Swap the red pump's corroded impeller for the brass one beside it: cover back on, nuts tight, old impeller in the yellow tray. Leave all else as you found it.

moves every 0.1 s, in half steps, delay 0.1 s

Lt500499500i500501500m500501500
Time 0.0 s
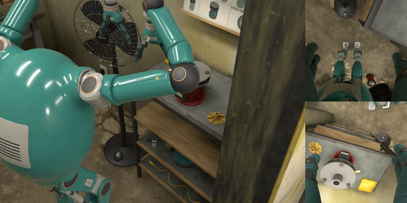C541 R496681515500600499410501544126t500425646i512574647m488574647e519654451 L450695584501600500590499456126t500575645i512426647m488426647e375631590

R494500489 L486496500500510500500t500491500i500509500m500509500
R487500471 L465492502500526500500t500488500i500512500m500512500
R479498458 L440486504500546500500t500489500i500511500m500511500
R474500449 L420482504500562500500t500492500i500511500m500511500
R473500446 L409480508500574500500t500493500i500511500m500511500
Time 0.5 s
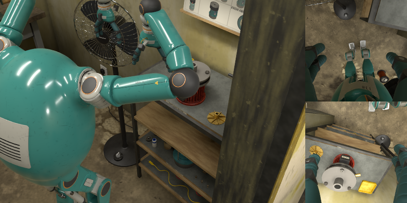C541 R492681506501600500410501544126t500425646i512574647m488574647e518656446 L438692584501600500571499430104t500561646i512440647m488440647e363631595

R473500446 L404482514500582502500t500494500i500511500m500511500e406508526
R476500451e488508463 L403482521500590502500t500494500i500511500m500511500e405514520
R479498460e484500463 L404484526500596502500t500494500i500511500m500511500e405520518
R486500473e488498476 L409486531500598502500t500493500i500511500m500511500e410526515
L413486535500600502500t500492500i500511500m500511500e415528509
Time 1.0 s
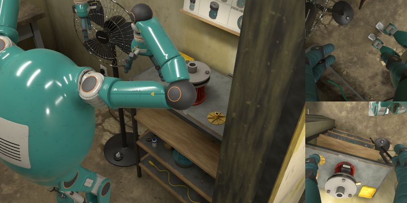C541 R486681494501600500410501544126t500425646i512574647m488574647e515659437 L411687590501600501494501400077t500552646i512457647m488457647e338635601

R500500500 L416488538498600502500t500491500i500512500m500512500e418532506
L420490537498598502500t500491500i500512500m500512500e423528499
L432490531500584500500t500491500i500512500m500512500e436520493
L449494522500562500500t500490500i500513500m500513500e454520496
L471496513500538500500t500488500i500506500m500506500e474512497
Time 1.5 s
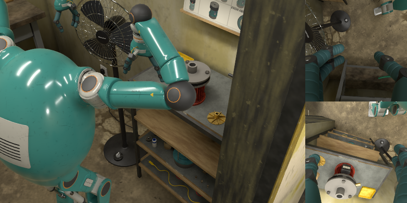C541 R486681494501600499410501544126t500425646i512574647m488574647e515659437 L392685599502600500424501435046t500538646i512475647m488475647e318642601

L489498506t500488499i500506499m500506499
Lt500487499
Lt500495499i500506499m500506499
Lt500499500i500501500m500501500
Lt500497500i500501500m500501500
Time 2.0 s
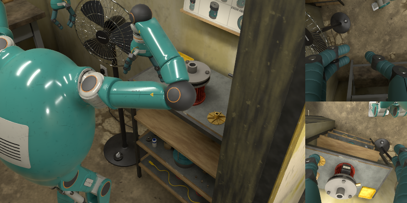C541 R486681494500600499410501544126t500425646i512574647m488574647e515658437 L390684600501600500420501440026t500525645i512482646m488482646e317643600

Lt500484495i500510497m500510497 B500499499
Lt500498500i500501500m500501500 B500497498
Lt500490497i500507498m500507498 B500494495
L502500498t500504503i500494502m500494502 B501490493
Lt500503502 B501487490
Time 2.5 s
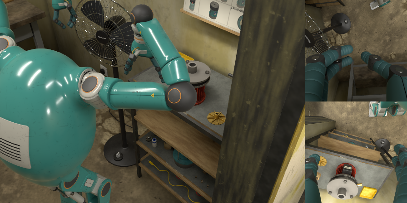C541 R488681492501600499411501545126t500425646i512574647m488574647e517658434 L394684599501600500419501441011t500515644i512487645m488487645e321643600

B501484488
B501481486
R500500498 B501479484
B501476482
B501474480
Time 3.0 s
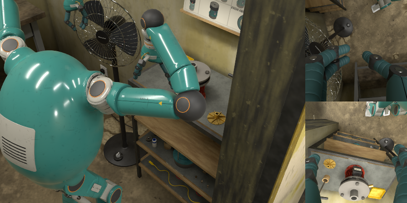C541 R498681482501600499413501550126t500425646i512574647m488574647e523659423 L410685594501600500416501445021t500520646i512481647m488481647e337643600

B501471478
B501469476
B501467475
B501465474
B501464473
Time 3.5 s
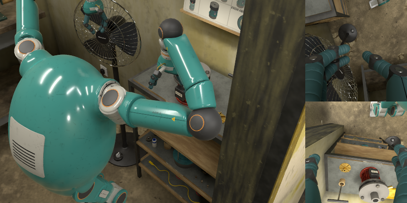C541 R512681465500600499418501558126t500425646i512574647m488574647e532659403 L435685584501600499412501453021t500520646i512481647m488481647e363643596

B502463472
B502463472
B501462471
B501461470
B501460470
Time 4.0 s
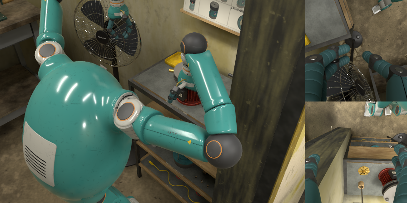C541 R527681442500600499425501566126t500425646i512574647m488574647e540659379 L463685569501600499407501463021t500520646i512481647m488481647e393643590

B501461471
B501461471
B502462471
B502463472
B501465473
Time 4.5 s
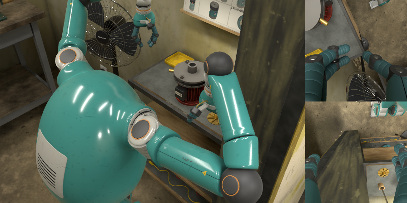C541 R540681418500600499433501574126t500425646i512574647m488574647e546659353 L491684551501600499403501474021t500520646i512481647m488481647e423643579

B501466474
B501467475
B501469476
B501471478
B501473480
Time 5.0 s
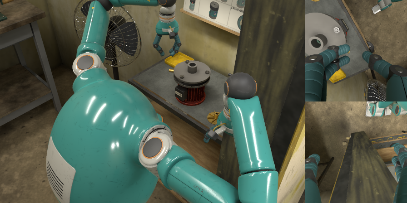C541 R548681396500600499440501580126t500425646i512574647m488574647e548659332 L512685534501600499401501483021t500520646i512481647m488481647e447643568

B501476482
B501479484
B501481486
B501484488
B501487490
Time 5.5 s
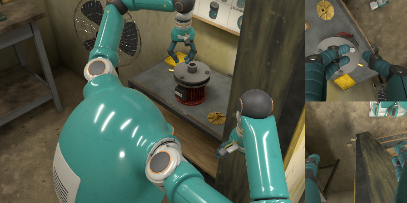C541 R553681382500600499445501584126t500425646i512574647m488574647e548659318 L525684522501600499401501489021t500520646i512481647m488481647e462643560

B501491492
B500494495
B500497498
hold
hold
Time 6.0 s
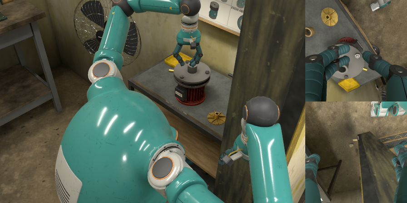C541 R554681378500600499447501585126t500425646i512574647m488574647e548659314 L528684518501600499400501491021t500520646i512481647m488481647e466643557

hold
hold
hold
L499510508500470500500
L497520518500438500500
L493530527500414502500
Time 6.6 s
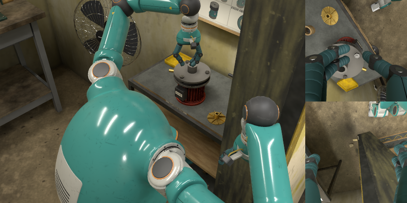C541 R554681379500600499447501584126t500425646i512574647m488574647e548659314 L528686519501600499403501476021t500520646i512481647m488481647e464643558

L494534532502400502500e477504506
L494534532502396500500e475500504
L495534530502394500500e475504506
L492536531502392500500e477504504
L495534530502396500500e481506505
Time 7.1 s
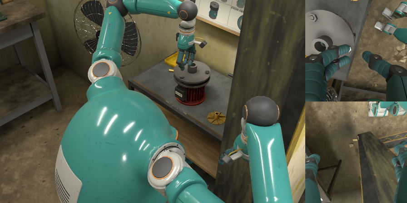C541 R554681379500600499447501584126t500425646i512574647m488574647e548659314 L526695528500600500463500407021t500520646i512481647m488481647e458645559

L496526524500414500500e483504503
L497520518500436500500
L498510510502464500500
L499502504
hold
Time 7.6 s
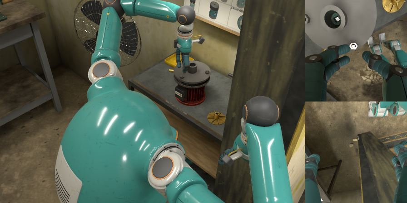C541 R554681379500600499447501585126t500425646i512574647m488574647e548659314 L525701533500600500522500403021t500520646i512481647m488481647e456645560

hold
L498514500498524500500
L498526502498546500500
L497532504500554500500
L498532502500552500500
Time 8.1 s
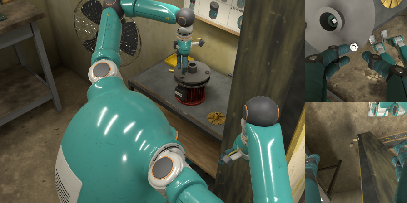C541 R554681379500600499447501584126t500425646i512574647m488574647e548659314 L525704533500600500501500400021t500520646i512481647m488481647e456648561

L498526502500536500500
L498520502500516500500
L500518500
L500518500
L500512500
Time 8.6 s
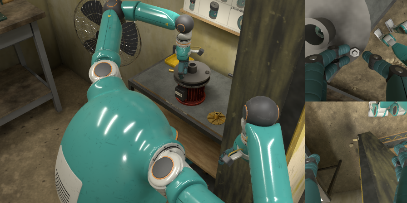C541 R554681379500600499447501584126t500425646i512574647m488574647e548659314 L524711533500600500478500402021t500520646i512481647m488481647e456650562

hold
hold
L500504500
L500508500
Li500499500m500499500
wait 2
L498502498498494502500i500498501
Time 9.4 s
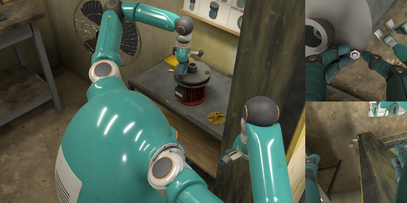C541 R553681379500600499447501584126t500425646i512574647m488574647e548659314 L524712534500600501479501402021t500520646i512482646m488481646e456651562

L498500498498490502500t500495500i500502501m500502501
L498500500498492500500i500504501m500504501
L498500500500496500500t500495500m500505500
L498502500t500495500i500505500m500506500e498492498
Lt500495500i500506500m500506500
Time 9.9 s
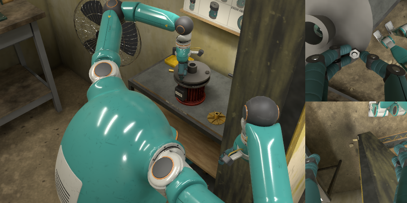C541 R553681379500600499447501585126t500425646i512574647m488574647e548659314 L524712533500600500484500401012t500514646i512484647m488485647e455650562

Lt500499500i500501500m500505500
Lt500498499i500502499m500501499
Lt500495497i500504498m500503498
L500502500500492500500t500492497i500506498m500504498
L502502500500454500500
L502502500500412500500t500494498
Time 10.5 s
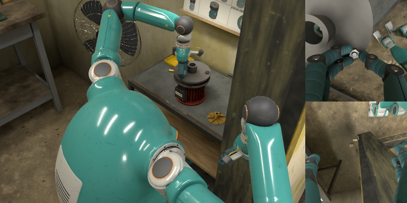C541 R554681379500600499447501584126t500425646i512574647m488574647e548659314 L524712533500600500490500401008t500512645i512486646m488488646e455650562

L504500501500394500500m500505498
L504500503500390500500i500506498e501490496
L502502502502390500500
L502502502502388500500t500493497i500507498m500505498
L501502504500390500500t500492497e501492496
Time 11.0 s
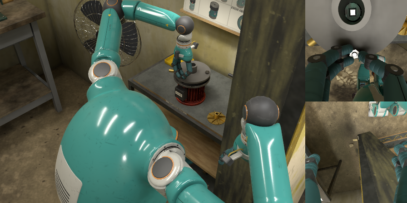C541 R554681379500600499447501585126t500425646i512574647m488574647e548659314 L525712533500600500578500437007t500512645i512486646m488489646e456648561

L501502504500390500500
L501502504502390500500
L499502506502390500500
L499502506500390500500e497490495
L497502504500390500500
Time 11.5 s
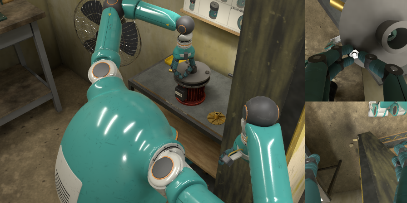C541 R554681379500600499447501585126t500425646i512574647m488574647e548659314 L525711534500600500594500535006t500512645i512487647m488489646e456646560

L497502504500390500500
L495502503500390500500
L495502503502390502500e497486495
L495502503502390502500
L496502501502390500500
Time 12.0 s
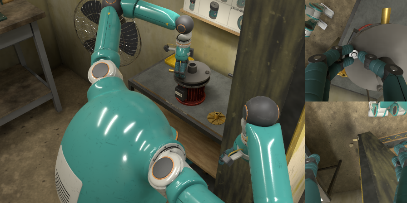C541 R554681379500600499447501584126t500425646i512574647m488574647e548658314 L525711535500600500518500598006t500511645i512487646m488489646e455643559

L496502501500390500500t500495498i500504498m500504499
L496502499500390500500t500499500i500501500m500501500
L496502499502396500500t500501500i500499500m500499500e497490495
L496502499502436500500t500502500i500498500m500498500
Lt500504500i500497500m500497500
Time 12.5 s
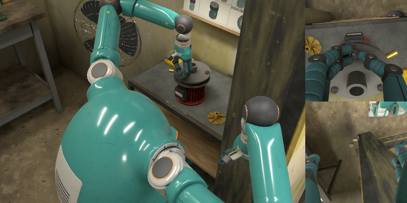C541 R554681379500600499447501585126t500425646i512574647m488574647e548659314 L524711535500600500429500570008t500512645i512486647m488487646e454642558

Lt500505500i500496500m500496500
Lt500506500i500495500m500495500
Li500496500m500495500
L500498500500508500500i500497500m500496500
L502494500498546500500i500501500m500499500
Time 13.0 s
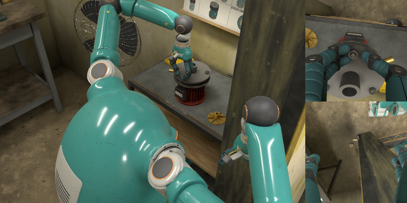C541 R554681379500600499447501584126t500425646i512574647m488574647e548659314 L523712535500600500427500568021t500519645i512480647m488481646e454642558

L504488501498586500500m500501500
L500488498498606500500e500500500
L499490496500612500500
L501494496500610500500
L502500498500610500500
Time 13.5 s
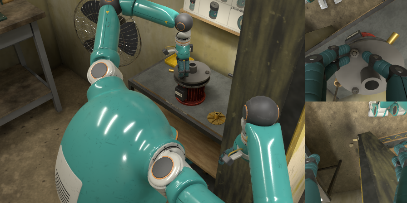C541 R554681379500600499447501584126t500425646i512574647m488574647e548658314 L524709534500600500503500600020t500519645i512482646m488482646e454643559

L502500498498610500500e502506502
L502500498498612500500
L502500498500610500500
L500500498500610500500
L501500496500610500500e504502501
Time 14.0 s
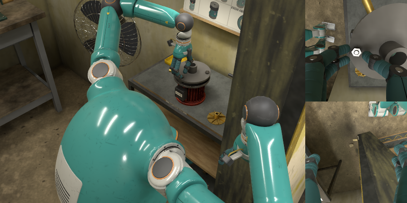C541 R554681379500600499447501585126t500425646i512574647m488574647e548659314 L524709534500600500587500549020t500519645i512482646m488482646e455646560

L501500496500610500500
L501500496498612500500
L498502498498612502500
L498500498498610500500e500506502
L498500498498610500500
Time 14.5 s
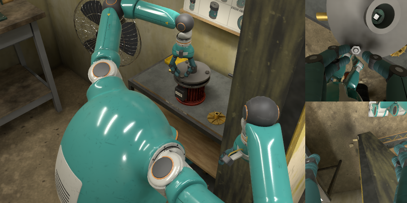C541 R554681379500600499447501584126t500425646i512574647m488574647e548659314 L524709533500600500586500449020t500519645i512482646m488482646e455647561

L498500498500610500500
L498500500500610500500e498502502
L496500499498608500500
L496500499498608500500
L496502499498610500500
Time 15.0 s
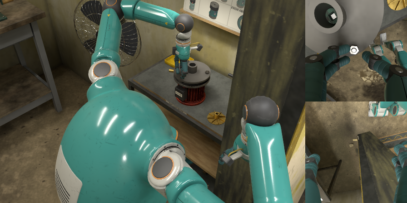C541 R554681379500600499447501584126t500425646i512574647m488574647e548659314 L523709533500600500501500400020t500519645i512482646m488482646e455649561

L498500502498612500500e496502501
L501504504500612500500
L505506507500612500500
L503514507498610500500
L499514504498602500500t500496500i500504500m500503500
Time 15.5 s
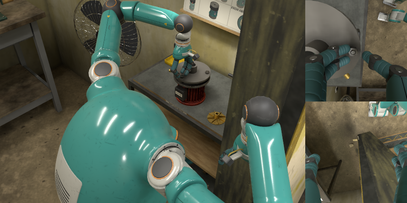C541 R554681379500600499447501584126t500425646i512574647m488574647e548658314 L524710534500600500414500449020t500519645i512482646m488482646e455652562

L498510502500564500500i500505500m500504500
L500502500500524500500t500496500i500505500
L500500500t500496500i500499500m500504500
Lt500496500m500499500
Lt500496500i500498500m500499500
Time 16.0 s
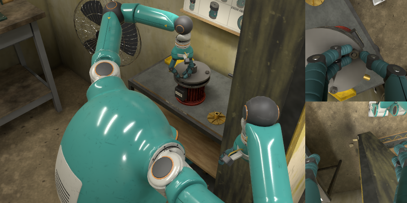C541 R554681379500600499447501585126t500425646i512574647m488574647e548658314 L523712534500600500401500486012t500514645i512485647m488485646e455653563

Lt500495500
Lt500498499i500503499m500502499
Lt500496498i500505499m500505499
Lt500493496i500508498m500508498
L500500500500492500500i500506498m500506498e498494498
L500500498500452500500t500493497i500506498m500505499e501490496
L502500498502410500500i500506498m500506498
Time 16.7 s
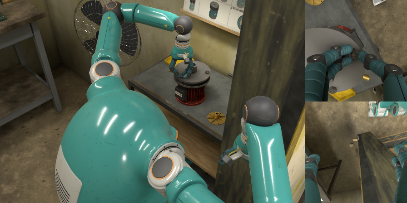C541 R554681379500600499447501584126t500425646i512574647m488574647e548659314 L523712534500600500402500479007t500511645i512486646m488487646e455652563

L502500498502392500500
L502500498500388500500e503492496
L502500498500388500500
L504500501502388500500
L504500501502386500500e503490496
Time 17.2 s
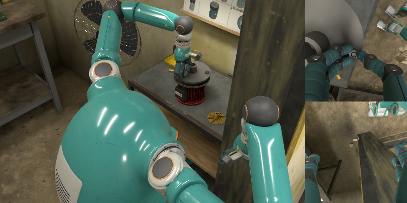C541 R554681379500600499447501584126t500425646i512574647m488574647e548659314 L524711533500600499466499406007t500511645i512486646m488488646e456651562

L504500501502386500500
L502500502502386500500
L502502502502388500500
L501502504500388500500e499490496
L501500504500388500500t500492497m500503499
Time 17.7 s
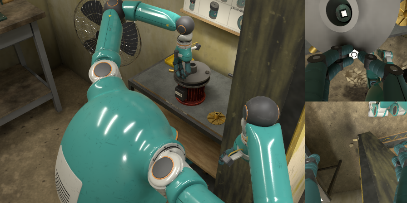C541 R554681379500600499447501584126t500425646i512574647m488574647e548659314 L525711533500600500565500424006t500511645i512487646m488488646e456648561

L499500504502388500500
L499502504502386500500
L499502504502388500500e499490496
L497502506502388500500
L497502504502388500500
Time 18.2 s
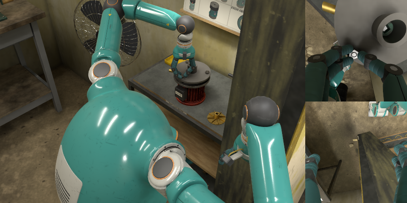C541 R554681379500600499447501584126t500425646i512574647m488574647e548659314 L525711534500600500598500519006t500511645i512487646m488488646e456646560

L495502503500386500500e494492497
L495502503500386500500
L495500503500388502500
L496502501500388502500e499490496
L494502501502386500500
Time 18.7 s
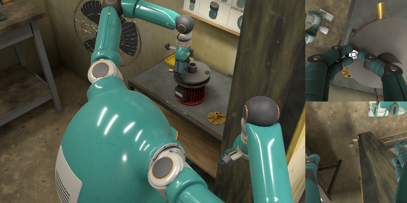C541 R554681379500600499447501584126t500425646i512574647m488574647e548659314 L525711535500600499531501595006t500510645i512487646m488487646e455644559

L494502499502388500500
L496502499500388500500t500495498i500503499
L496502497500388500500t500498500i500501500m500501500e499492496
L496502497502396500500t500501500i500499500m500499500
L498502498502434500500t500502500i500498500m500498500
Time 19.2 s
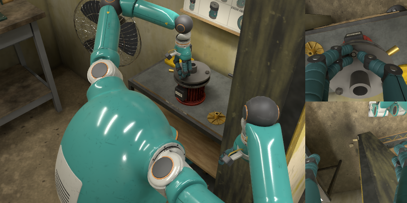C541 R554681379500600499447501584126t500425646i512574647m488574647e548659314 L524711535500600500433500574007t500511645i512486646m488487646e454642559

L500502500500476500500t500503500i500497500m500497500
Lt500504500i500496500m500496500
Li500496500m500496500
Li500497500
L500498500500508500500m500501500
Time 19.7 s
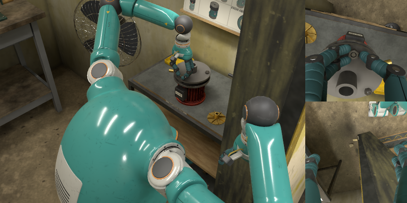C541 R554681379500600499447501585126t500425646i512574647m488574647e548659314 L524711535500600500420500560016t500515645i512482646m488482646e454642559

L500492500500548500500t500503500i500501500m500501500
L502486500498590500500e500500500
L500486498498608500500m500499500
L499490496500612500500
L500496498500614500500t500501500
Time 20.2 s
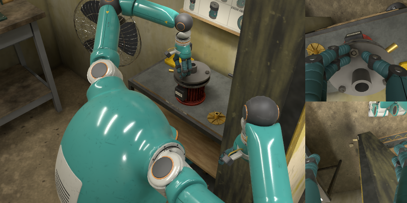C541 R554681379500600499447501584126t500425646i512574647m488574647e548658314 L524709535500600500473500596019t500518645i512482646m488482646e454643559

L502498498500614500500e504504501
L502500498500614500500
L503500496498614500500
L502500498498612500500e502504502
L502502498500614500500
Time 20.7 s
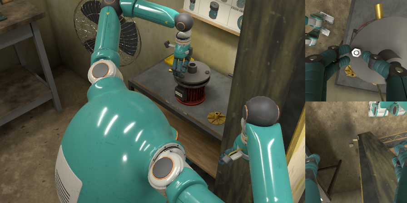C541 R554681379500600499447501585126t500425646i512574647m488574647e548659314 L524708534500600499572500570020t500519645i512482646m488482646e454645560

L503500496500614500500
L501502496500612500500
L500500498500612500500e502506502
L498500498498612500500
L499500496498614500500
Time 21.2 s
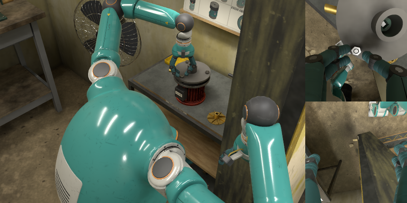C541 R554681379500600499447501584126t500425646i512574647m488574647e548659314 L524709533500600500596500471020t500519645i512482646m488482646e455647561

L498500498500614500500e500504502
L500504500500612500500
L502508502498612500500
L501514504498614502500e501510504
L500514502500606500500t500496500i500503500m500503500
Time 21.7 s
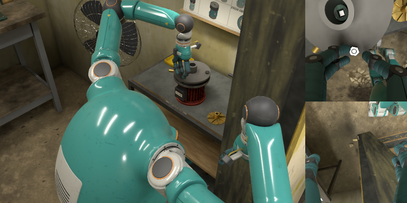C541 R554681379500600499447501584126t500425646i512574647m488574647e548658314 L524710533500600499522499402020t500519645i512482646m488482646e456650562

L498508500500566500500t500495500i500504500
L498504500500524500500m500504500
Lt500495500i500499500m500504500
Lt500495500
Lt500495500m500504500
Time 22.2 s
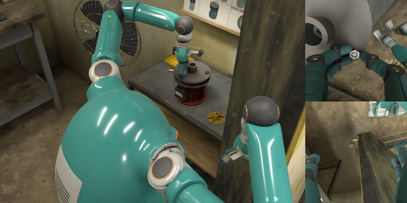C541 R554681379500600499447501585126t500425646i512574647m488574647e548658314 L524711533500600500481500402011t500513646i512483646m488486646e456650562

Lt500499499i500501500m500499500
Lt500496498i500505499m500502499
Lt500493497i500507498m500505498
Lt500492497i500507498m500506498
L500500500500492500500t500495498i500503499m500503499
L502498500500452500500
L502498500500410500500
L504500503502392500500e501488496
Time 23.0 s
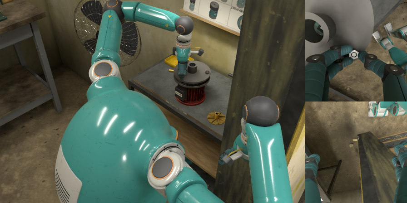C541 R554681379500600499447501584126t500425646i512574647m488574647e548658314 L524711533500600500506500400008t500512645i512485646m488487646e456650562

L504500503502388500500
L502500502502388500500
L501500504500388500500t500493497i500504499m500503499
L501500504500388500500t500492497m500504499e499490496
L499500504502388500500i500505498
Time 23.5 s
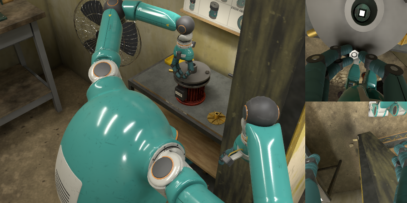C541 R554681379500600499447501584126t500425646i512574647m488574647e548658314 L525711534500600499589500455008t500512645i512486646m488488646e456648561

L499500504502386500500
L499500506502388500500m500504498
L497500504502386500500i500504499e497488495
L497500504502386500500
L495500503500388500500
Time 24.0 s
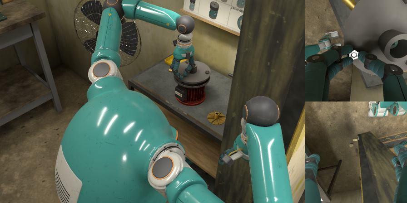C541 R554681379500600499447501584126t500425646i512574647m488574647e548659314 L525711535500600500583500557007t500511645i512486646m488488646e455646560

L495500503500388500500
L496500501502386500500e497488495
L494500501502388500500i500505498m500506498
L494500499500386500500
L496500499500388500500t500494498i500504499m500505499
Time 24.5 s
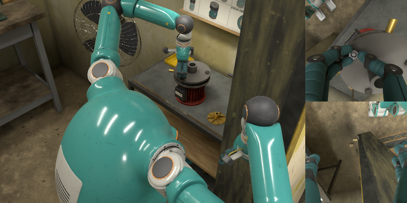C541 R554681379500600499447501584126t500425646i512574647m488574647e548658314 L524711535500600500491500600007t500511645i512486646m488487646e454644559

L496500499500388500500t500498499i500501500m500501500e499488494
L496500497500394500500t500501500i500499500m500499500
L498500498500434500500t500502500i500498500m500498500
Lt500503500i500497500m500497500
Lt500504500i500496500m500496500
